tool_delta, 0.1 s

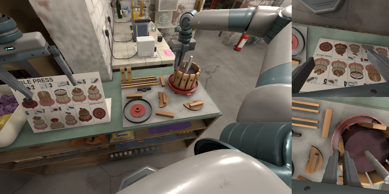R 203 418 607, 0 100 0, 99 0 17, 11. L -333 276 277, 0 100 0, -90 0 -44, 128. Base. Camera 610, 0 76 64, 100 0 0

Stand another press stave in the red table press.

R500500506500500500489 L500500500 B500500500
